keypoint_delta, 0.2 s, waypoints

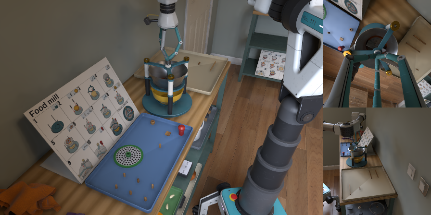R 30 474 976, 3 100 5, 40 -6 91, 0, tips 0 -7 197, 1 0 194, -5 3 195. Base. Camera 717, 0 61 79, 100 -1 0

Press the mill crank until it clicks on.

R499497501491501480510497522t500517493i483491493m520488492 B500500500
